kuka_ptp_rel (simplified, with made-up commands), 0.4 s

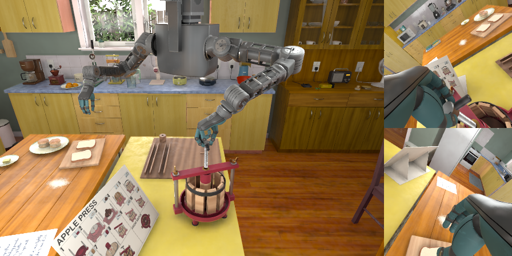R joints -33 48 28 128 61 -64 -8, 391 -398 1202, 1 1 -100, 94 34 1, 36, tips 15 22 124, 24 72 126, 6 72 125, -10 40 66. L joints 26 88 -44 115 103 -43 -40, 440 347 1218, 2 0 -100, -57 82 -1, 17, tips 15 -30 124, 24 -62 125, 6 -62 125, -10 -43 56. Torso joints 738. Base. Camera 1208 697 1692, -79 -43 -44, -48 88 0

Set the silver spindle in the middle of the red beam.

R: GRIP(35.9)
L: PTP_REL {A1 -0.07, A2 -0.34, A3 -0.06, A4 -0.22, A5 -0.29, A6 0.01, A7 0.01}
L: GRIP(1.7)
